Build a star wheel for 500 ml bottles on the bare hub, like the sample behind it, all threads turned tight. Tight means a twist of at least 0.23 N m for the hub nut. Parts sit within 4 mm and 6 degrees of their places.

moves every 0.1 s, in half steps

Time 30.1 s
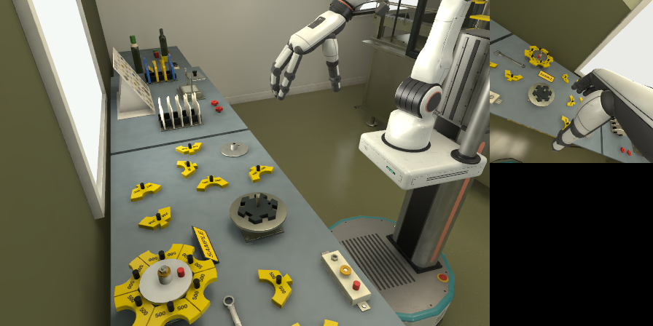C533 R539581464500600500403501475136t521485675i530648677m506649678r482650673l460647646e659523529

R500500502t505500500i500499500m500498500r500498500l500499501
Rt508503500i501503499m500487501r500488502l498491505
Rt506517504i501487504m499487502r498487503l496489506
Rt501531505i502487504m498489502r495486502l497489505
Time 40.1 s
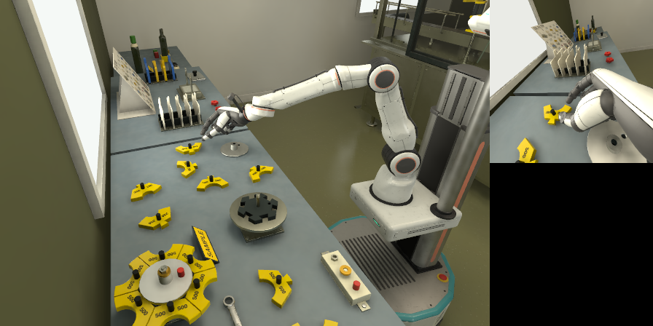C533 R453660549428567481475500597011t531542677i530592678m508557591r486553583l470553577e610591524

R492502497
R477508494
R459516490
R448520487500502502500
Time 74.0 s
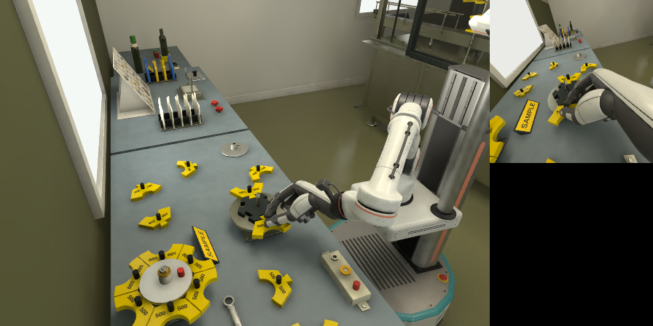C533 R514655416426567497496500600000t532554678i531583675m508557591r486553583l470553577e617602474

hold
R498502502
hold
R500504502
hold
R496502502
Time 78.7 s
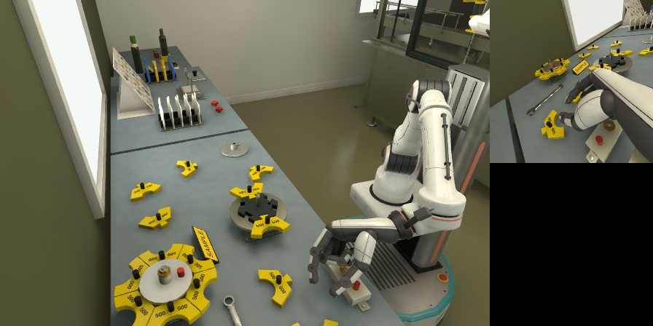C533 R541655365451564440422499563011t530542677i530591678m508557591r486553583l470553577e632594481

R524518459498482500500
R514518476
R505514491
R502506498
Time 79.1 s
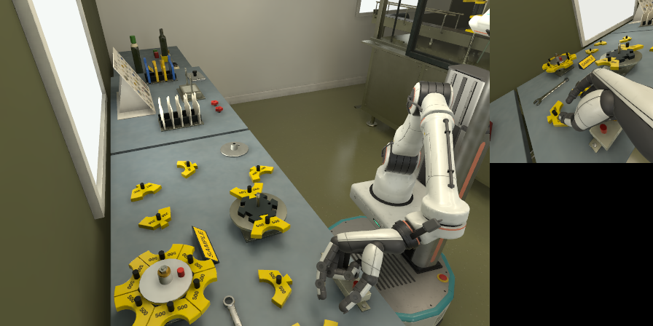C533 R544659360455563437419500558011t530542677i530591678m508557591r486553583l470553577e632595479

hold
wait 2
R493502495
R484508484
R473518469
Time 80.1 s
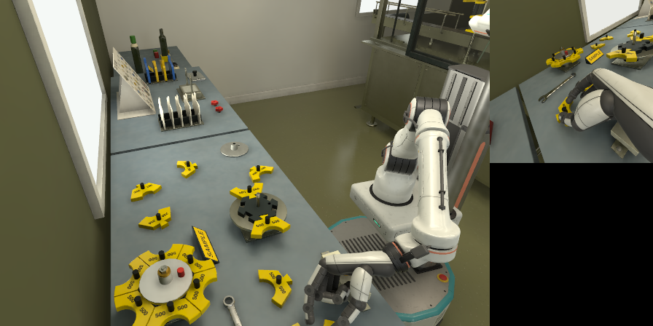C533 R536666349455563437419500558011t530542677i530591678m508557591r486553583l470553577e626604468

R493514491
R498508498
hold
hold
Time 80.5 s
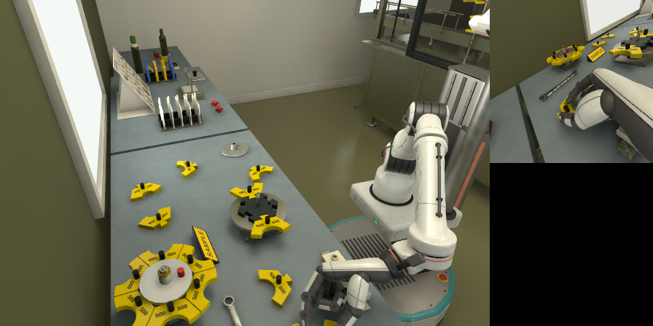C533 R535669348455563437419500558011t530542677i530591678m508557591r486553583l470553577e626605466

hold
Rt500510500i500494500
Rt500512500i501488496
Ri500488496
Ri500488496
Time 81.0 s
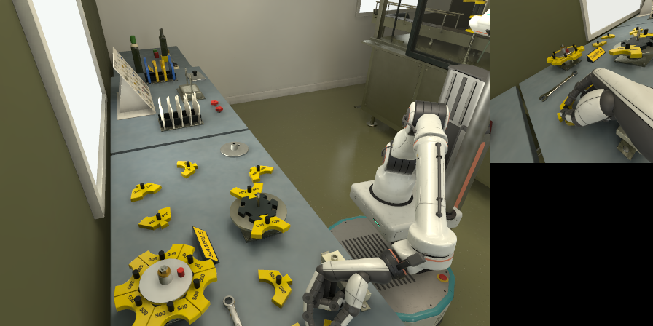C533 R535669348455563437419500558000t530551678i531582676m508557591r486553583l470553577e626605466

Rt499507498i499488495
Rt499512496
Rt499515496
Rt501519494
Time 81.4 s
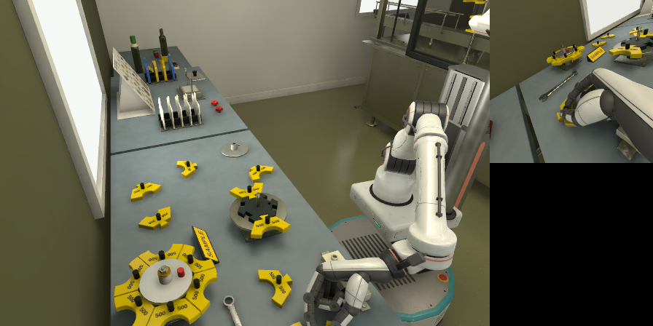C533 R535669348455563437419500558000t530551678i530580675m508557591r486553583l470553577e626605466

Rt503521493
Rt503522493
hold
hold
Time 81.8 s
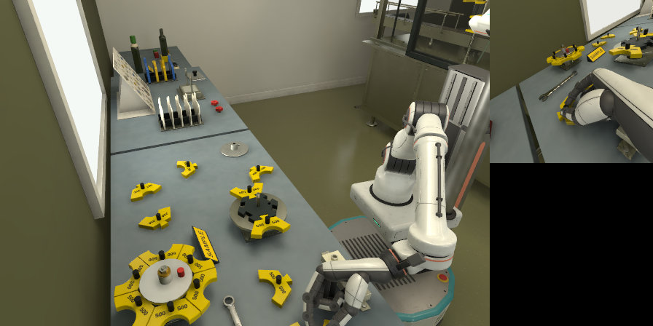C533 R535669348455563437419500558000t531555677i531583676m508557591r486553583l470553577e626605466

hold
R500486502
R500470502
R501444508500504500500
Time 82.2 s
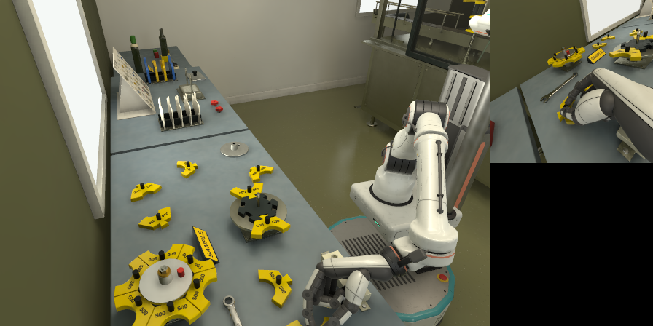C533 R535665348454563437419500559000t531555677i531584676m508557591r486553583l470553577e626605467

R500426520500508500500
R498422542500512500500
R493430567500516500500
R491448585500518500500
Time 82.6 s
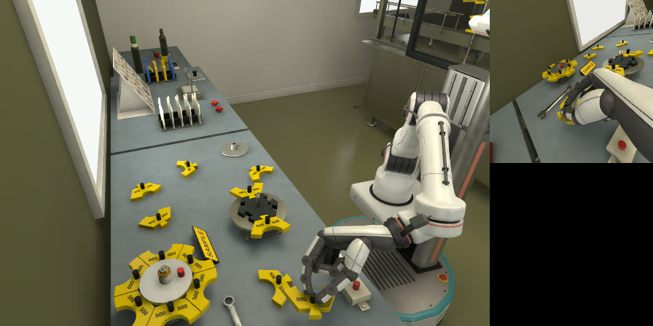C533 R533649359448563442425500566000t531555677i531584676m508557591r486553583l470553577e628600473

R490464594500520500500
R488476598500522500500
R486482600500524500500
R486488600502526500500
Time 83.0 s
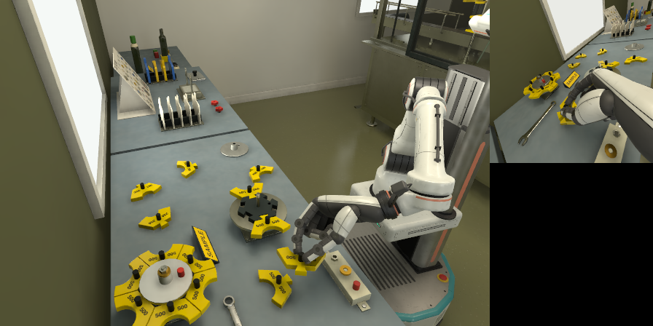C533 R530644381440563450437501578000t531555677i531584676m508557591r486553583l470553577e630594483

R488488600502526500500
R488488600502526500500
R486488602502526500500
R486488602502526500500
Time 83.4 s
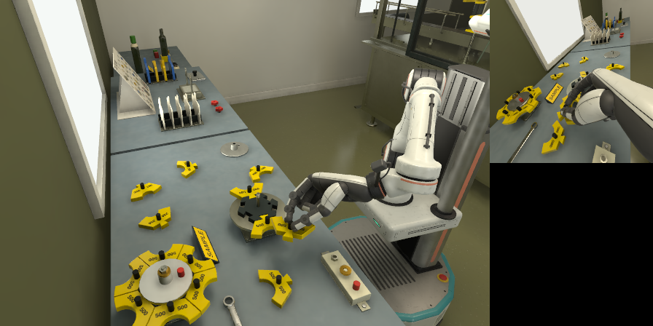C533 R526642403432563462452500588000t531555677i531584676m508557591r486553583l470553577e632590492

R486486602500526500500
R486488602500526500500
R484488602502526500500
R484490600502524500500
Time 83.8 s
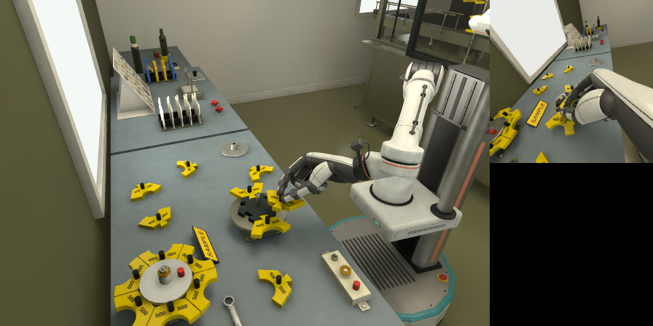C533 R523639423427563473466501594000t531555677i531584676m508557591r486553583l470553577e633587500

R486496600502522500500
R486508598502520500500
R487520588502518500500
R492534561500514502500
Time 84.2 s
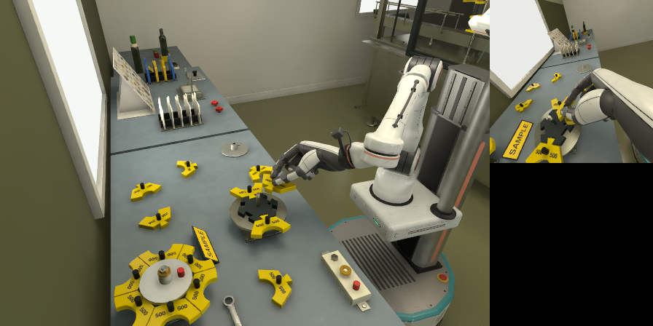C533 R520642445424563485481500598000t531555677i531584676m508557591r486553583l470553577e635585507

R496542537500510502500
R498536516502506500500
R499524506
hold
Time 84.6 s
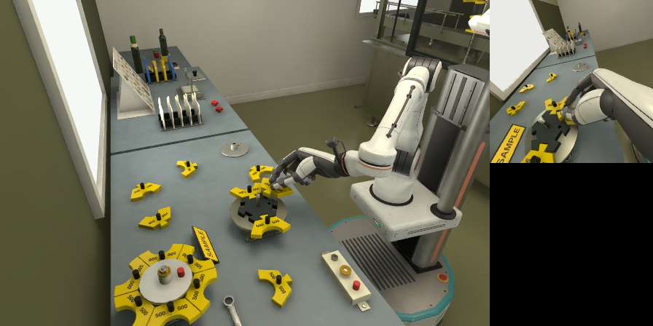C533 R519649448423563487484500599000t531555677i531584676m508557591r486553583l470553577e634586506

R502502502
hold
hold
hold
R500502502
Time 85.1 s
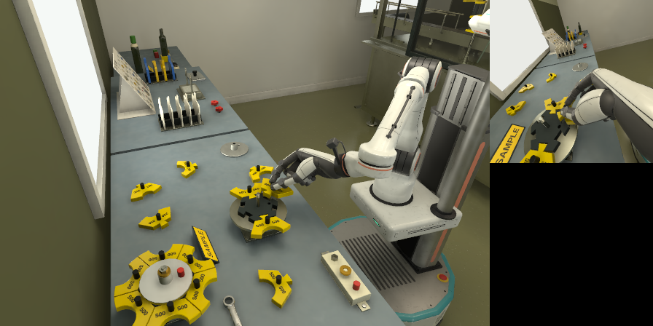C533 R519649448423563488484500599000t531555677i531584676m508557591r486553583l470553577e634586506

R502506502502502500500
R502508502504502500500
R502506502
R502506502
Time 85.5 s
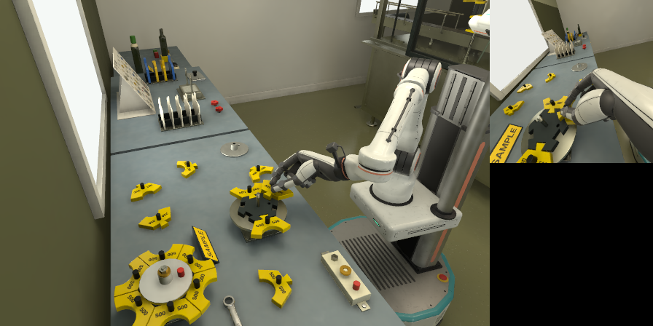C533 R520651448423563490485498599000t531555677i531584676m508557591r486553583l470553577e634586505

R502508502
R500508502
R500508502
R500508502
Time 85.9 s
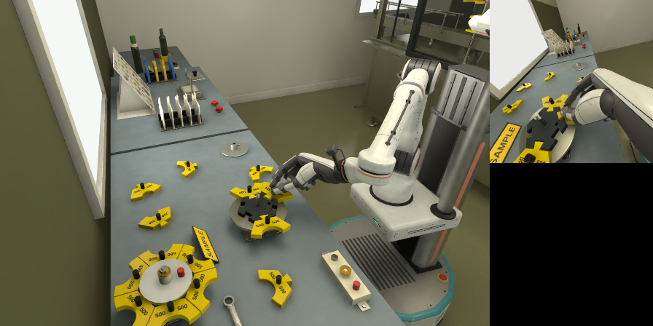C533 R520653448423563490485498599000t531555677i531584676m508557591r486553583l470553577e633586504

R500508502
R500506504
R502506504
R502508502
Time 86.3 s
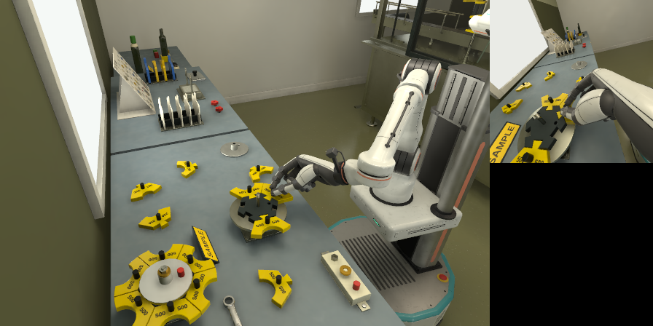C533 R520654448423563489485498599000t532555677i531584676m508557591r486553583l470553577e633586504

R500498502
hold
hold
hold
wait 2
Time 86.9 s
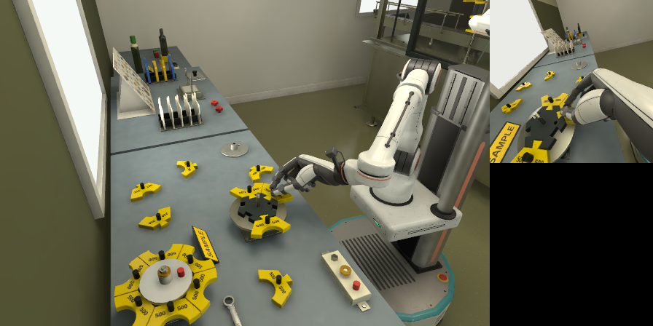C533 R520654448423563489485498599000t532555677i531584676m508557591r486553583l470553577e633586504

Rt500495500i500496498
Rt506491499i499506500
Rt509494498
Rt510493497i498506499
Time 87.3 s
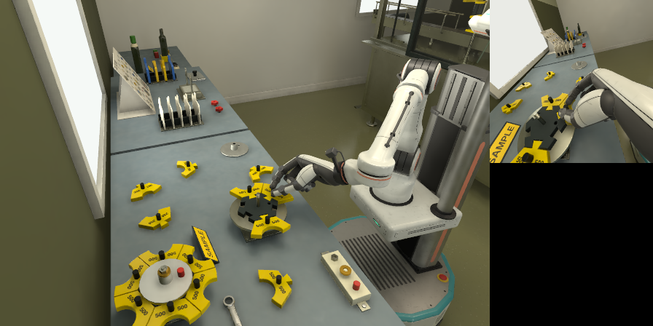C533 R520654448423563489485498599003t537549676i530588676m508557591r486553583l470553577e633586504

Rt498492500i500508500
Rt492494502i500504502
Rt491497502i501498501
Rt495500501i500495501
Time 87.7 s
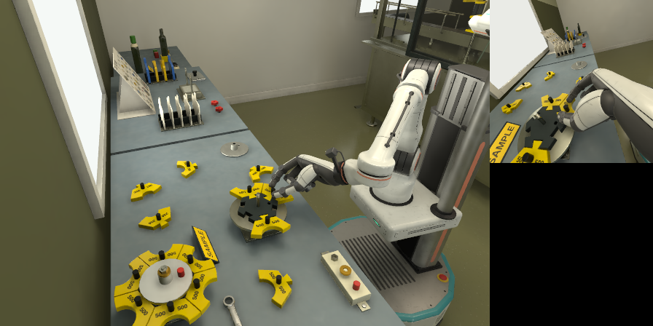C533 R520654448423563489485498599012t533541677i530593677m508557591r486553583l470553577e633586504

Rt497500500i500498501
hold
Rt499500500
hold
R500496502
R500486504
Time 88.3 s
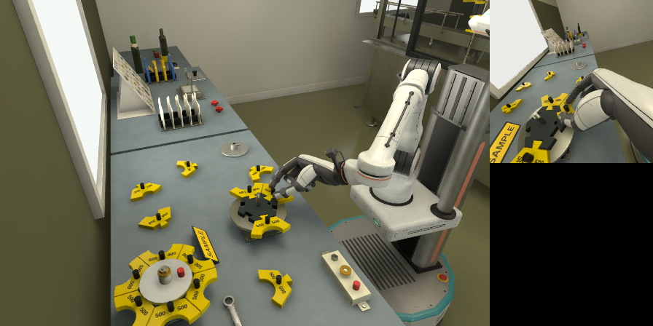C533 R520654448423563489485498599011t531542677i530591678m508557591r486553583l470553577e633586504

R501474510
R504468534500506498500
R506470560500514498500
R509484584500522498500
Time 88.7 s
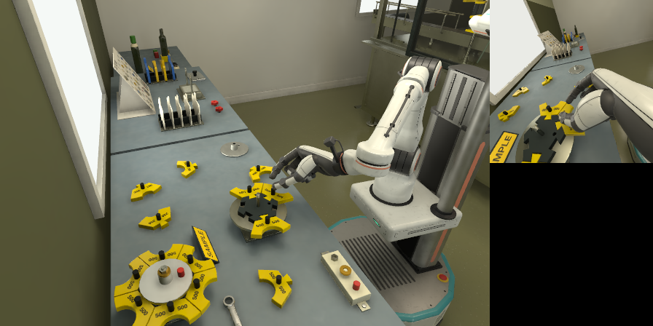C533 R520648455424564493490498599011t531542677i530591678m508557591r486553583l470553577e635585508

R510502597500528498500
R511516601500530496500
R510520599500532496500
R510524595500530498500
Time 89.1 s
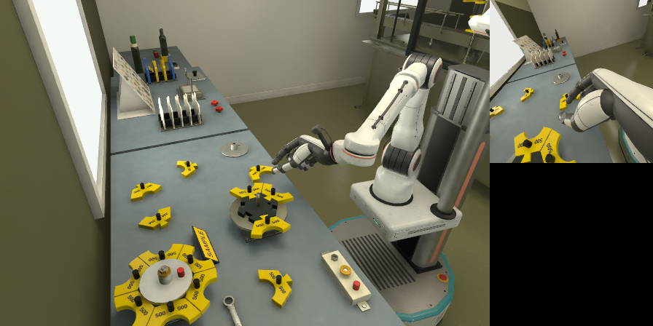C533 R522650474425566506507499600011t531542677i530591678m508557591r486553583l470553577e637584512

R508526592498528498500
R508526576500522498500
R506524558500514498500
R504522536500508498500
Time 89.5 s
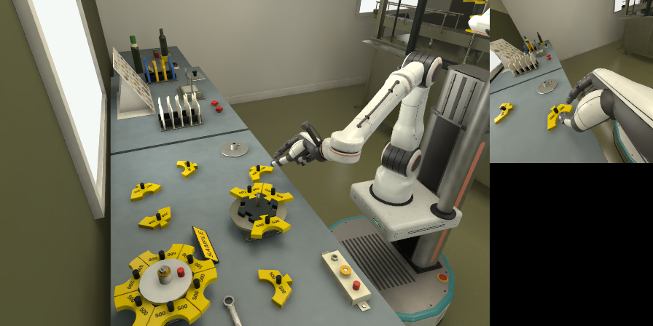C533 R524656494428567519525500597011t531542677i530591678m508557591r486553583l470553577e638584515

R502516518
R503510506
hold
hold
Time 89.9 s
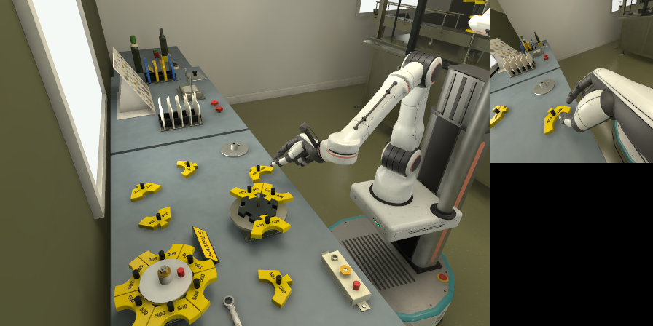C533 R524659496429567520527500596011t531542677i530591678m508557591r486553583l470553577e637584515

hold
R488502505
R475508509
R457518515
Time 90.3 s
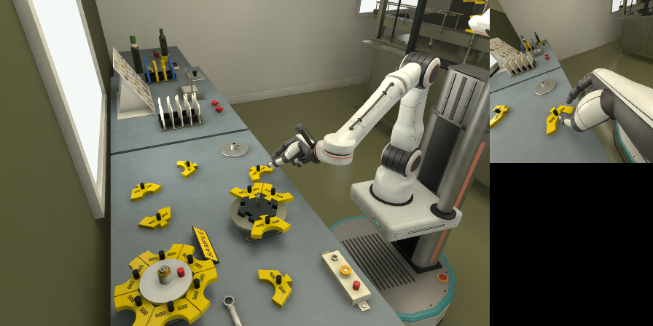C533 R520660497429567520527500596011t531542677i530591678m508557591r486553583l470553577e636584513

R446526518
R450530517
R463526512
R479522508
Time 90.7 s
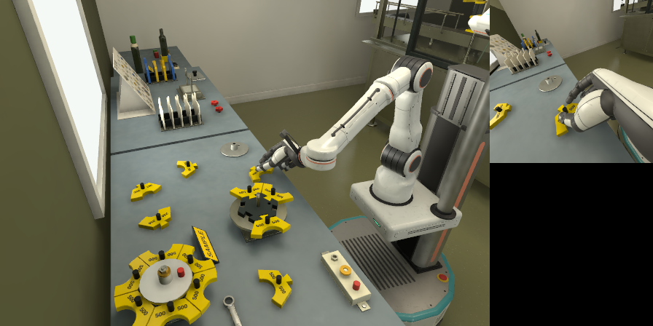C533 R510667500429567520527500596011t531542677i530591678m508557591r486553583l470553577e628586509

R488516505
R496508502
R500502502
hold
hold
